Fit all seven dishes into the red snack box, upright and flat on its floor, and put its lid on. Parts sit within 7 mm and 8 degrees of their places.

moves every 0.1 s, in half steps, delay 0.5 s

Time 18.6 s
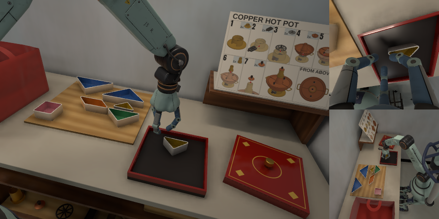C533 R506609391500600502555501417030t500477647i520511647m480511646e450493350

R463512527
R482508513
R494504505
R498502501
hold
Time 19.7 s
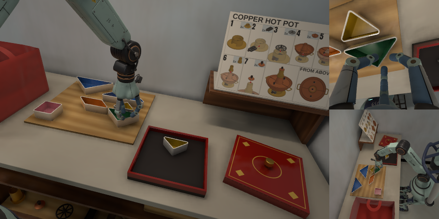C533 R474616413501600501557501418030t500477647i520511647m480512646e436494361

R500516500t500505500i495497500m504497500
R500510500t500505500i495497500m504497500
Rt500505500i495497500m504497500
Rt500505500i495497500m504498500
Rt500499500i495497500m504498500
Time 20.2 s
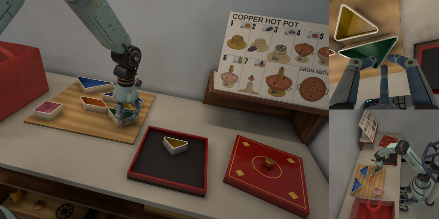C533 R474620412500600501558500418019t500483647i515509647m484509646e438496362

Rt500501499i496497499m501499500
Rt500514492i484490488m515491490
Rt500526484i471483474m528484476
Rt500533476i465478461m535480464
Ri466479463m533480466
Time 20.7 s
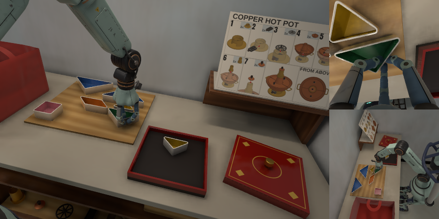C533 R474623412500600501558501418006t500489647i509506648m490506647e438497363

hold
R500496500
R500488500t500530478
R500478500
R500462500
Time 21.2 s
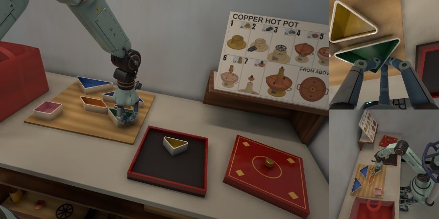C533 R474623412500600501558500418000t500492646i504504646m494504645e438497363

R500448500
R504444499500496500500
R510446497500490500500
R525458494500476500500
R546470492500458500500
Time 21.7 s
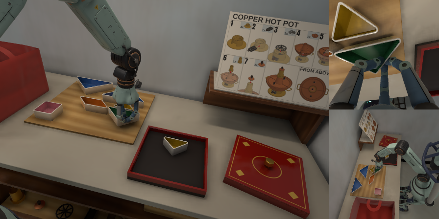C533 R474620412500600501558500418000t500492646i504505646m494505645e438496362

R565486488500440500500
R580496484502424499500
R586500482502418499500
R589500480500414500500
R589500483499414498500
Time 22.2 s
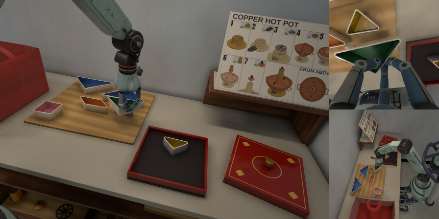C533 R477607412501600501565500424000t500492646i504505646m494505645e435490357

R589500483500414497500
R589500483502414499500
R589500483500414500500
R589504483499414498500
R586508482499414498500
